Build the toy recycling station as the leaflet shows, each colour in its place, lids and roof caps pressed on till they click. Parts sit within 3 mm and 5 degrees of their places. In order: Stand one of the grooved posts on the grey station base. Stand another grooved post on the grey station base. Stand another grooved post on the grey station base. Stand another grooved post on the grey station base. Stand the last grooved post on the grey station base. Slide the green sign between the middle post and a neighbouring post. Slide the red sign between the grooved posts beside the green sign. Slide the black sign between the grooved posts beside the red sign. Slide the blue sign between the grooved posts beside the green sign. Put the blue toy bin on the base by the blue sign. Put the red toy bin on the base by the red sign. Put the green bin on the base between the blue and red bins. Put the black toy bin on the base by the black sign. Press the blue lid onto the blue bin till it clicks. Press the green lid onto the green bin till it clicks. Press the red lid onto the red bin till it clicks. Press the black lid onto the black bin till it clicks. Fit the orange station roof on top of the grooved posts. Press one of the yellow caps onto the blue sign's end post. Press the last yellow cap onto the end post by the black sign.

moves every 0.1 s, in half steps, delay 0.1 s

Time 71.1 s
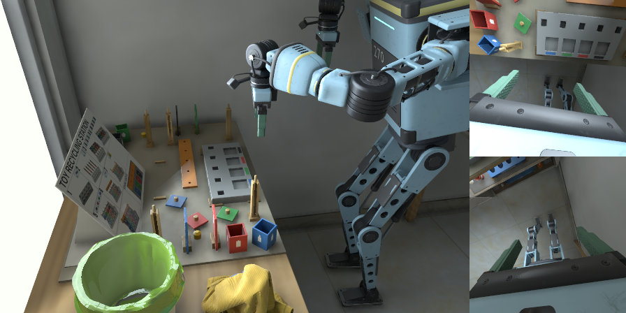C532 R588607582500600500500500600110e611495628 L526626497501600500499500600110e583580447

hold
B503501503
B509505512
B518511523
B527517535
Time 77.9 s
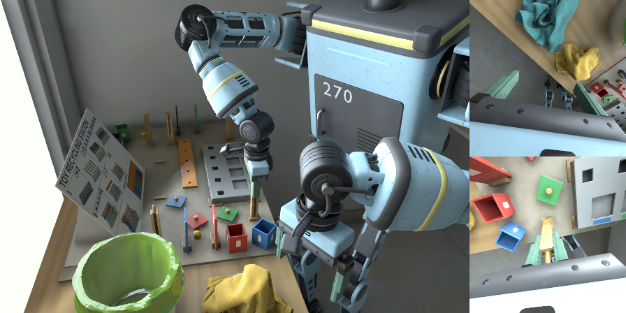C532 R520665464500600500485500599019e480556502 L537626358501600501436500577110e613581356

R497470503e487502536
R486462518e480504561
R476460536499500499500e476508589
R461464555e476518622
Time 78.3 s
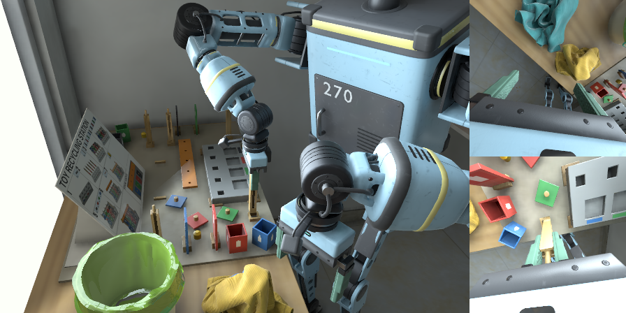C532 R518657468500600500485500599019e476557515 L537627358501600501436500577110e613581356

R447468570499500501500e485528647
R441476581e500536657
R441482584e517540655
R439488585e531530644
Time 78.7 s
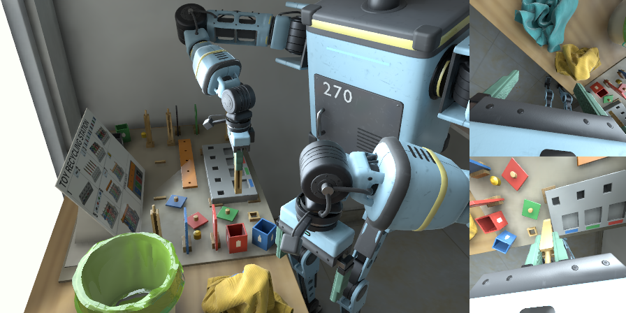C532 R505651485500600499485501599019e476565549 L537626358501600501436500577110e613581356

R439492582
R447496573
R456502562e541518581
R471510540
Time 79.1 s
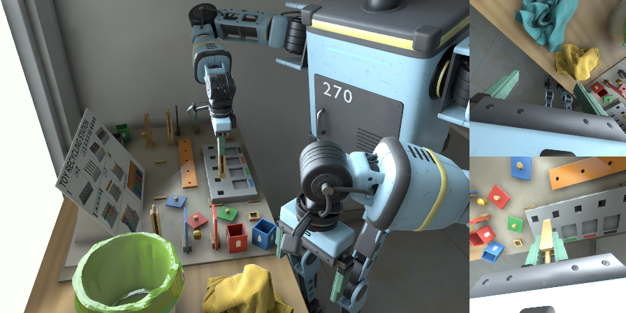C532 R494650501501600499485501599019e485568573 L537626358501600501436500577110e613581356

R483512523
R492508510
R497504503
R500502500
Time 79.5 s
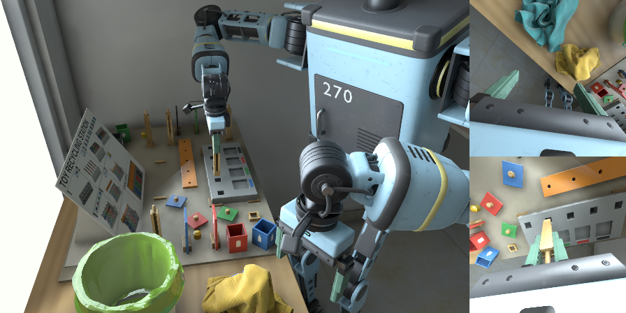C532 R492652504500600499485501599019e487569576 L537626358501600501436500577110e613581356

hold
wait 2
R504512502
R507526505
R506528503
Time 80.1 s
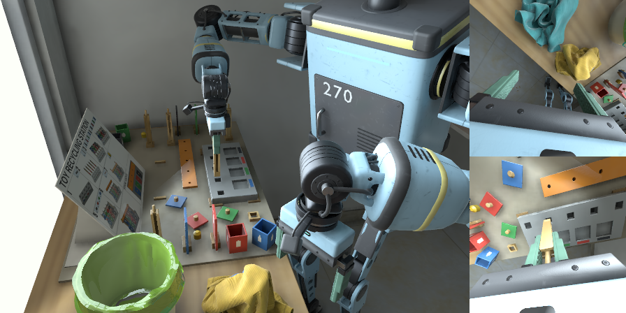C532 R492654505500600499485501599019e487570576 L537626358501600501436500577110e613581356

R504524502
R500520500
R500520500
R500520500
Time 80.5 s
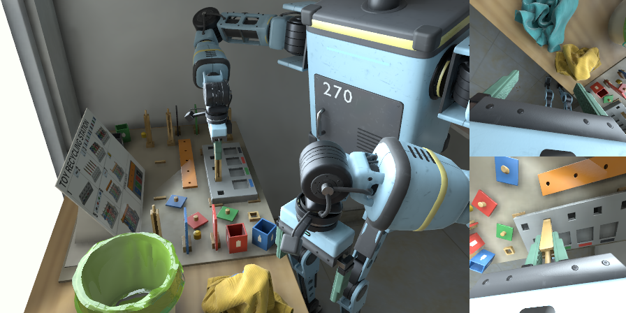C532 R493659505500600499485501599019e486571575 L537626358501600501436500577110e613581356

R500518500
hold
hold
hold
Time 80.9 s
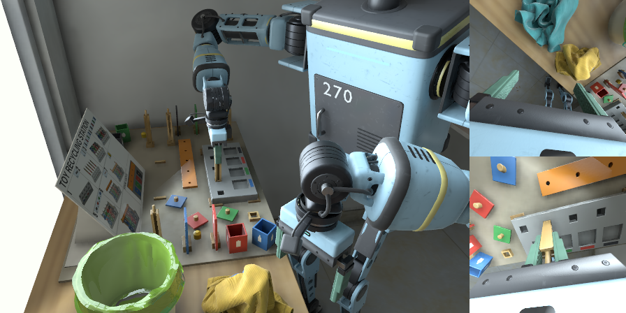C532 R493662505500600499485501599019e485572573 L537626358501600501436500577110e613581356

R500500500500500500515
hold
hold
hold
